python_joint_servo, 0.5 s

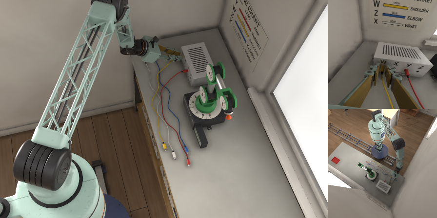R joints 32 78 88 67 -50 -16, 710 -708 61, 0 -83 -55, -100 0 0, 23. Torso joints 351. Base. Camera -437 -209 1718, 44 -17 -88, -28 -96 5
arm.servo_j([0.561, 1.356, 1.540, 1.172, -0.868, -0.274])
arm.gripper.move(0.023)
torso.move(0.351)
base.move(0.000, 0.000, 0.000)

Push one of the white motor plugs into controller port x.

arm.servo_j([0.553, 1.308, 1.652, 1.040, -0.882, -0.190])
